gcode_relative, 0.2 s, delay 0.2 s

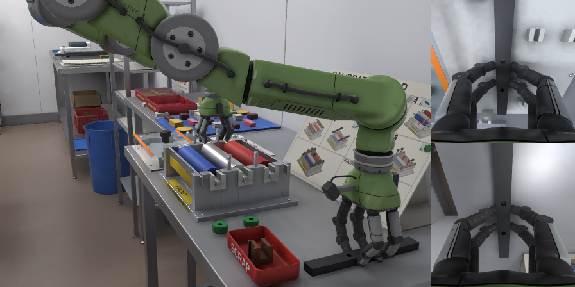R 583 -401 2, 0 0 -100, -2 100 0, 18, tips 18 -16 146, 18 18 146, -18 18 146, -18 -17 146. L 597 307 8, 0 0 -100, 100 -2 0, 22, tips 19 18 146, 18 -20 146, -18 -19 146, -18 18 146. Base. Camera 98 -925 381, 36 89 -27, 93 -38 0

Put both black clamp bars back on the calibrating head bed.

T1 G91 G1 X-0.6 Y-0.2 Z0.9 A0.0 B0.0 C0.0 S2.6
T2 G91 G1 X0.6 Y0.4 Z1.3 A0.0 B0.0 C0.0 S2.3
T2 M100 (thumb) 0.0 -3.4 -1.3
T2 M100 (index) 0.0 4.3 -3.3
T2 M100 (middle) 0.0 4.3 -3.3
T2 M100 (ring) 0.0 -3.8 -3.5
